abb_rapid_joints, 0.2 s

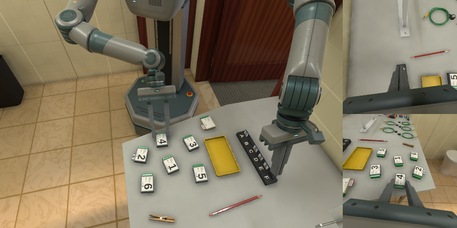R joints 78 -10 -95 80 -144 67 -106, 668 294 20, 62 35 -70, 48 -88 0, 39. L joints -61 123 32 69 105 -53 43, 688 676 62, 25 19 -95, 61 -79 1, 1. Torso joints 612. Camera 1046 474 654, -58 -22 -78, -36 93 1
T_ROB_R: MoveAbsJ [78.3,-9.9,-95.4,80.1,-144.4,66.6,-106.3], vmax, fine, tool0;
T_ROB_R: g_MoveTo 39.0;
T_ROB_L: MoveAbsJ [-60.5,123.4,32.4,68.9,105.1,-52.8,42.7], vmax, fine, tool0;
T_ROB_L: g_MoveTo 1.0;
Set_torso [612.2];

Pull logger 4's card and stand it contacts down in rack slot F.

T_ROB_R: g_MoveTo 25.6;
T_ROB_L: MoveAbsJ [-61.1,123.8,31.7,68.7,105.7,-51.7,42.7], vmax, fine, tool0;
T_ROB_L: g_MoveTo 0.1;
